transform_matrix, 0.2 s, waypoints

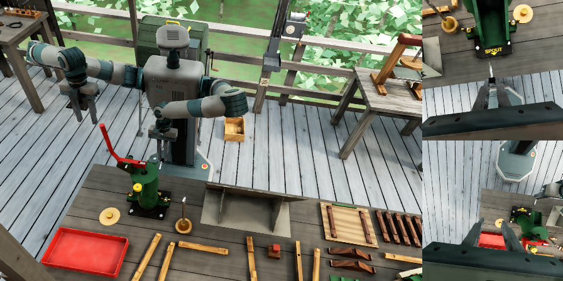R 531 -242 413, 9 0 -100, 0 100 0, 50. L 441 31 135, 24 0 -97, 0 -100 0, 18. Base. Camera 1307 310 1206, -69 -4 -72, -14 99 8
right matrix: -0.996 0.002 0.086 0.531 0.002 1.000 0.001 -0.242 -0.086 0.001 -0.996 0.413; gripper: 0.050
left matrix: 0.972 0.001 0.235 0.441 0.001 -1.000 0.000 0.031 0.235 0.000 -0.972 0.135; gripper: 0.018
base: 0.000 0.000 0.000

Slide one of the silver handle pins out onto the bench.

right matrix: -0.996 0.002 0.086 0.530 0.002 1.000 0.001 -0.242 -0.086 0.001 -0.996 0.414
left matrix: 0.977 0.001 0.214 0.460 0.002 -1.000 -0.003 0.035 0.214 0.004 -0.977 0.076; gripper: 0.000
